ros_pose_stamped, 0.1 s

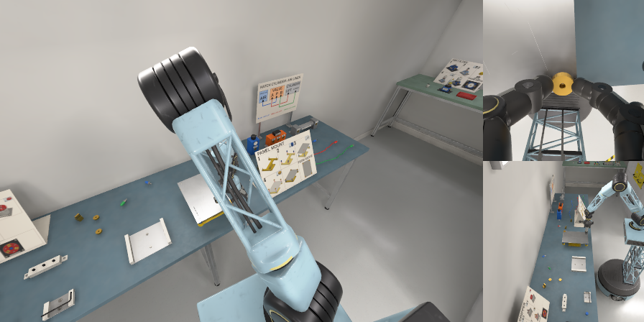R 573 -5 121, -1 0 -100, 1 -100 0, 20, tips 0 -24 175, 30 95 176, 0 19 177, -30 94 176. Base. Camera 16 171 927, 68 -30 -67, -40 -92 0
pose: {position: {x: 0.5727, y: -0.0047, z: 0.1208}, orientation: {x: 1.000, y: 0.007, z: -0.003, w: 0.000}}
gripper: {position: 0.0197}
thumb: {thumb_x: 0.0000, thumb_y: -0.0237, thumb_z: 0.1754}
index: {index_x: 0.0303, index_y: 0.0947, index_z: 0.1764}
middle: {middle_x: 0.0000, middle_y: 0.0193, middle_z: 0.1771}
ring: {ring_x: -0.0303, ring_y: 0.0942, ring_z: 0.1763}
base: {forward: 0.0000, left: 0.0000, turn_left: 0.000}

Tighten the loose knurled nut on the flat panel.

pose: {position: {x: 0.5719, y: -0.0064, z: 0.1197}, orientation: {x: 0.976, y: -0.218, z: -0.004, w: 0.003}}
gripper: {position: 0.0052}
thumb: {thumb_x: 0.0000, thumb_y: -0.0121, thumb_z: 0.1714}
index: {index_x: 0.0303, index_y: 0.0946, index_z: 0.1765}
middle: {middle_x: 0.0000, middle_y: 0.0051, middle_z: 0.1713}
ring: {ring_x: -0.0303, ring_y: 0.0941, ring_z: 0.1763}
